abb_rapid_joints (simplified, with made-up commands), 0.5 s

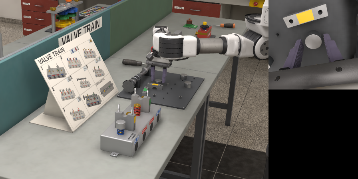R joints -40 92 98 113 -89 -82 19, 675 -129 896, -1 -1 -100, 100 -3 -1, 42. Torso joints 683. Base. Camera 146 1753 1671, 30 -87 -39, -94 -34 3
MoveAbsJ [-39.8,91.9,98.0,112.9,-89.2,-81.6,18.7], v10, fine, tool0;
g_MoveTo 42.3;
Set_torso [683.5];
Set_base [0.0,0.0,0.0];

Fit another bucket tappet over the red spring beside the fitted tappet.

MoveAbsJ [-39.7,90.8,98.8,112.7,-87.9,-81.1,18.6], v20, fine, tool0;
g_MoveTo 2.3;
Set_torso [686.5];
